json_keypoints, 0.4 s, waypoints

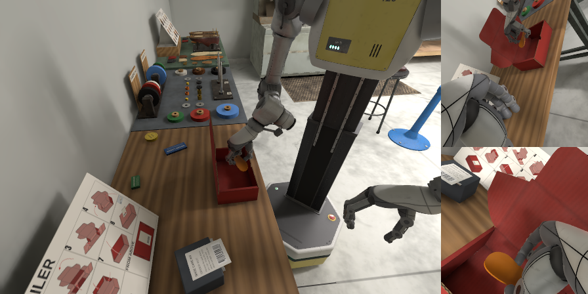R 424 -205 126, 4 2 -100, 84 -54 2, 19, tips 16 26 122, 17 74 124, 7 48 68, -11 46 61. L 518 220 243, 26 1 -96, -6 100 0, 59, tips 12 -13 134, 25 -88 135, 7 -88 136, -12 -89 131. Base. Camera 925 111 715, -59 -48 -65, -62 79 -2
{"right": {"points": [419.7, -207.1, 245.7, 407.9, -194.5, 125.4, 440.3, -215.3, 126.2], "thumb": [15.7, 26.5, 122.0], "index": [17.5, 74.0, 123.5], "middle": [6.5, 48.4, 68.3], "ring": [-10.7, 46.5, 60.7]}, "left": {"points": [486.0, 218.4, 359.0, 515.3, 259.4, 243.1, 519.8, 180.1, 243.4], "thumb": [12.4, -12.8, 134.0], "index": [25.3, -88.3, 135.3], "middle": [6.6, -88.4, 135.5], "ring": [-11.6, -89.0, 131.1]}, "base": [0.0, 0.0, 0.000]}

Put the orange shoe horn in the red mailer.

{"right": {"points": [446.0, -197.4, 172.3, 440.1, -189.0, 52.1, 460.3, -201.5, 52.6], "thumb": [15.7, 33.4, 121.0], "index": [18.5, 68.0, 121.5], "middle": [6.5, 48.4, 68.2], "ring": [-11.1, 45.8, 61.0]}, "left": {"points": [486.9, 218.1, 358.8, 516.2, 259.1, 242.9, 520.7, 179.7, 243.2], "thumb": [12.0, -13.1, 133.9], "index": [25.3, -88.5, 135.4], "middle": [6.6, -88.2, 135.6], "ring": [-11.5, -89.2, 131.1]}, "base": [0.0, 0.1, 0.000]}
